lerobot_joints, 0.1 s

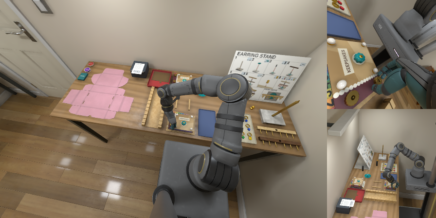R joints 11 56 56 107 -32 80 -143, 294 168 43, 0 0 -100, -90 -44 0, 26, tips 13 20 105, 18 59 106, 4 59 105. Torso joints 553. Base. Head 9 60. Camera 6 170 709, 50 8 -86, 16 -99 0
{"j1.pos": 11.0, "j2.pos": 55.7, "j3.pos": 55.9, "j4.pos": 106.9, "j5.pos": -32.3, "j6.pos": 80.4, "j7.pos": -143.1, "grip.pos": 33, "thumb_x.pos": 12.8, "thumb_y.pos": 20.0, "thumb_z.pos": 104.7, "index_x.pos": 17.6, "index_y.pos": 58.7, "index_z.pos": 105.7, "middle_x.pos": 3.7, "middle_y.pos": 59.1, "middle_z.pos": 105.2, "t1.pos": 553.0, "forward.pos": 0.0, "left.pos": 0.0, "turn_left.pos": 0.0, "pan.pos": 9.4, "tilt.pos": 59.7}

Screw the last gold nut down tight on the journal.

{"j1.pos": 11.0, "j2.pos": 55.7, "j3.pos": 55.9, "j4.pos": 106.9, "j5.pos": -32.2, "j6.pos": 80.4, "j7.pos": -143.1, "grip.pos": 19, "thumb_x.pos": 12.7, "thumb_y.pos": 25.4, "thumb_z.pos": 104.7, "index_x.pos": 17.6, "index_y.pos": 51.7, "index_z.pos": 105.7, "middle_x.pos": 3.7, "middle_y.pos": 54.5, "middle_z.pos": 105.2, "t1.pos": 553.0, "forward.pos": 0.0, "left.pos": 0.1, "turn_left.pos": 0.0, "pan.pos": 9.4, "tilt.pos": 59.7}
